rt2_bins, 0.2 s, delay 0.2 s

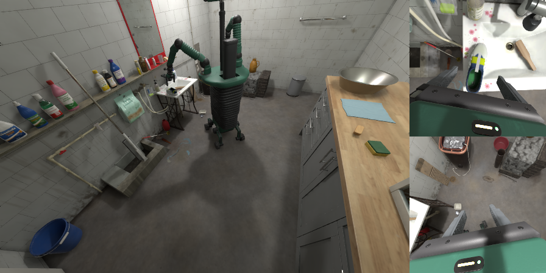R 504 -278 1089, 32 -7 -94, -21 -98 0, 65. L 408 595 864, 29 16 -94, 50 -87 1, 110. Base. Camera -1487 700 1648, 68 -17 -71, -33 -94 -9

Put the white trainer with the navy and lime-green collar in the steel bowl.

0 128 128 128 128 128 128 104 128 128 128 128 128 128 1 128 128 128
